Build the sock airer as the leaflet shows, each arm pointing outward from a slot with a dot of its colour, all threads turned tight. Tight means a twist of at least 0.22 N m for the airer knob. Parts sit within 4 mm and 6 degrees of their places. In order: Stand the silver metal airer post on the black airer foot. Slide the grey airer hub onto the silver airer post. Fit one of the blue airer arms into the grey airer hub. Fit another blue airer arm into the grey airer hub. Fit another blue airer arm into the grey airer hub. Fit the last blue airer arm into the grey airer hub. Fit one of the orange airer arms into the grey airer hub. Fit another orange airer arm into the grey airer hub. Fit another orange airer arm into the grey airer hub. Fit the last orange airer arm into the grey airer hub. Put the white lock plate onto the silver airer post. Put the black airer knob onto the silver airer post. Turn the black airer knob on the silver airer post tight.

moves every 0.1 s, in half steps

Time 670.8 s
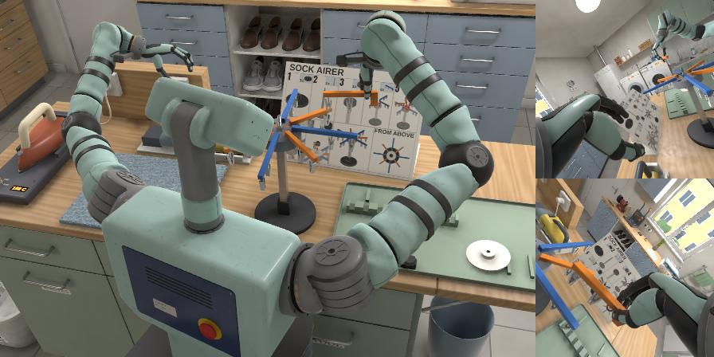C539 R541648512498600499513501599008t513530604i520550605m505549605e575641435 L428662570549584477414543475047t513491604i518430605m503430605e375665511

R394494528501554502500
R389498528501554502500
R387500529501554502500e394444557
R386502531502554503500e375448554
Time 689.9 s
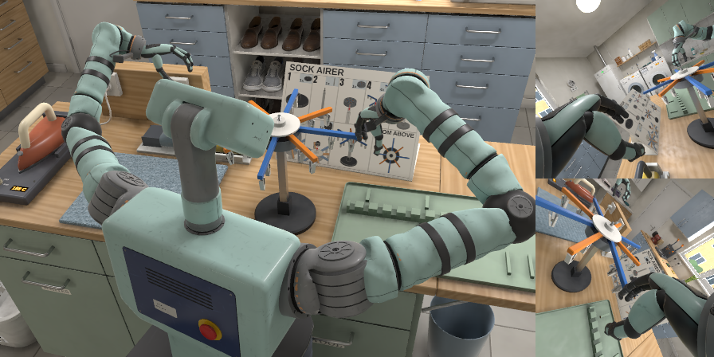C539 R546672489500600501462499592048t512509605i520570605m506569605e589653410 L427662570549584477414544475047t513491604i518430605m503430605e375666511

R561602447498494501500
R550606449499494498500
R543608452499494498500
R538610453498494501500e500554435
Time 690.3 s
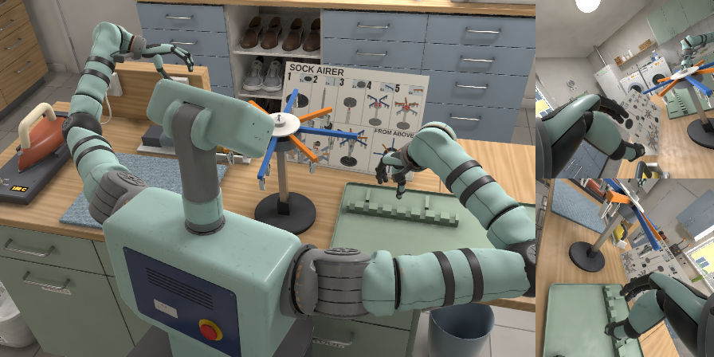C539 R557696478500600501458499591048t512509605i520570605m506569605e593664392 L428662570549584477414544475047t513491604i518430605m503430605e375666511

R537612454498496501500
R535610455500496500500
R532606457499494498500
R528590462
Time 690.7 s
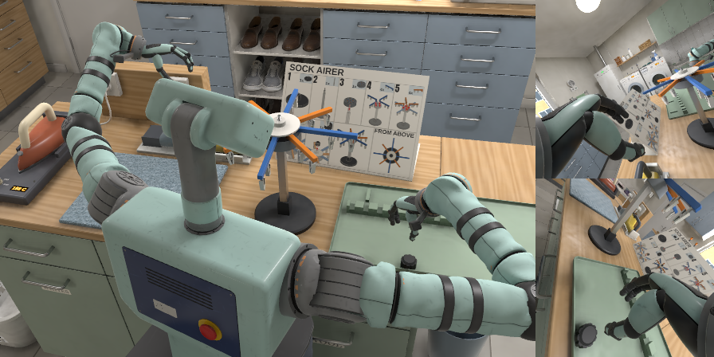C539 R564720469500600500454500589048t512509605i520570605m506569605e592674379 L428662570549584477414544475047t513491604i518430605m503430605e375666511

R523572470500498500500
R516552477500498500500
R509532484
R504514492
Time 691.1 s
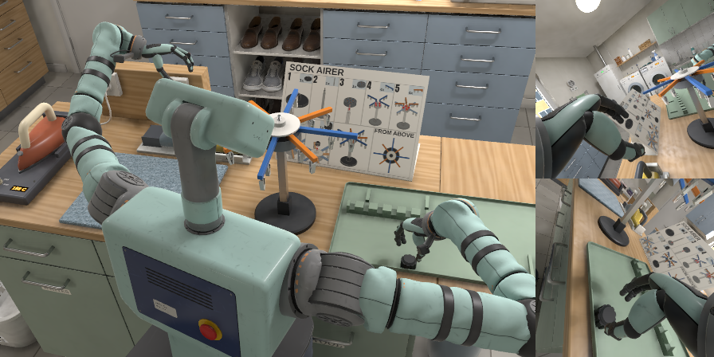C539 R567731465499600500453500588048t512509605i520570605m506569605e590679374 L428662570549584477414544475047t513491604i518430605m503430605e375665511

R501502497
hold
hold
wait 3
R499498498500498500500
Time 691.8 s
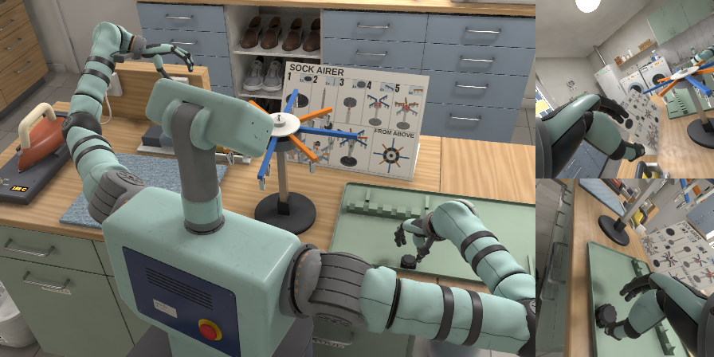C539 R568731465500600500453500588048t512509605i520570605m506569605e590679374 L428662570549584477414543475047t513491604i518430605m503430605e375665511

hold
hold
R501496497
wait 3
R499498498
hold
R499498498
hold
hold
